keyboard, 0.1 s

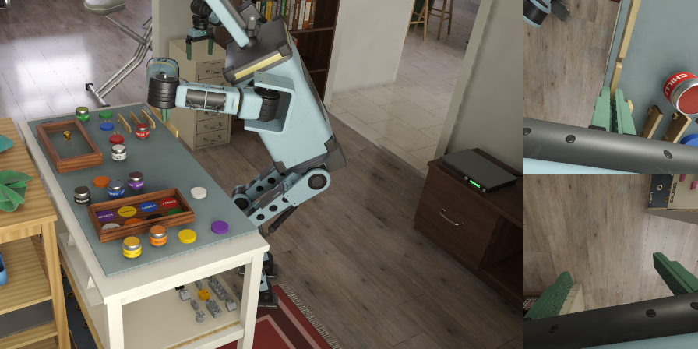R -194 891 2370, 0 100 1, -71 1 -70, 110. L -285 1010 1958, 0 100 0, -85 0 -52, 5. Base. Camera 1072, 5 53 84, 100 -9 0

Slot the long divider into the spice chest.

L> r13 s4 q1 x5
